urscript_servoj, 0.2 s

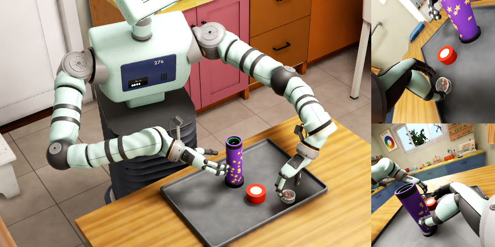R joints 72 38 -50 104 -149 44 -91, 569 92 110, -8 90 -43, 100 9 1, 60, tips 13 3 105, 18 75 105, 3 75 106. L joints 83 50 -44 48 130 -94 -31, 686 255 49, 0 0 -100, -35 94 0, 49, tips 12 -9 105, 18 -70 106, 3 -70 105. Torso joints 141. Base. Camera 1823 -345 1270, -77 21 -61, 30 95 -6
servoj([1.2569, 0.6580, -0.8768, 1.8171, -2.6009, 0.7685, -1.5810]) # right
rq_move(65) # right
set_thumb([0.013, 0.003, 0.105]) # right
set_index([0.018, 0.075, 0.105]) # right
set_middle([0.003, 0.075, 0.106]) # right
servoj([1.4554, 0.8791, -0.7691, 0.8445, 2.2638, -1.6336, -0.5453]) # left
rq_move(101) # left
set_thumb([0.012, -0.009, 0.105]) # left
set_index([0.018, -0.070, 0.106]) # left
set_middle([0.003, -0.070, 0.105]) # left
set_torso([0.141])
set_base([0.000, 0.000, 0.0000])

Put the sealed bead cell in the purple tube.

rq_move(64) # right
set_thumb([0.013, 0.002, 0.105]) # right
set_middle([0.004, 0.076, 0.106]) # right
servoj([1.4435, 0.8728, -0.7676, 0.8429, 2.2539, -1.6198, -0.5570]) # left
rq_move(100) # left
set_base([0.000, 0.000, 0.0001])
